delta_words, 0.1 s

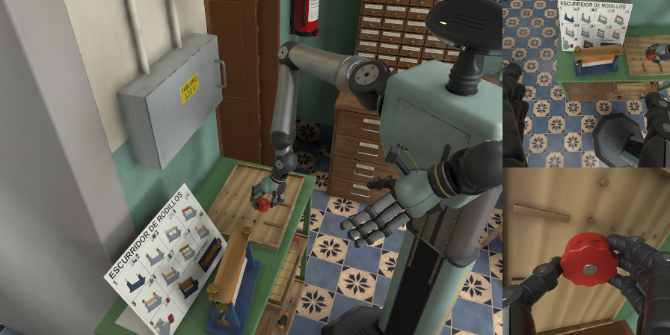R 10 1100 1133, -34 94 10, -94 -34 -6, 52, tips 0 -32 144, 23 29 146, 0 38 147, -23 28 146. L 201 574 573, -67 68 31, 43 2 90, 126, tips 0 76 145, 23 -74 147, 0 -74 147, -23 -74 147. Base. Camera 1195, -2 63 77, 100 3 0

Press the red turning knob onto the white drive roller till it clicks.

R left 18 down 8 near 47 tipnear 14 ccw 2 close 15t500528490i500487497m500475495r500487497 L right 1 tipaway 0 B500500500
